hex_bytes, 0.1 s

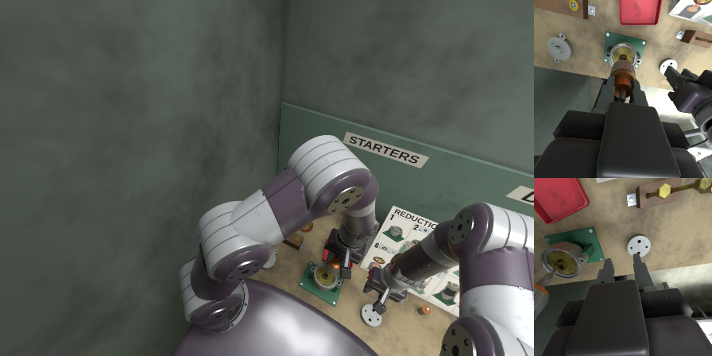R 348 780 184, 0 100 1, 87 0 -49, 36. L 215 676 253, 0 100 0, 87 0 -49, 30. Base. Camera 929, 0 75 66, 100 0 0

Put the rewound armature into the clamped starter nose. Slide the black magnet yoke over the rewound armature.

8008008008008008009CE7FF801840800800800CA7800800800
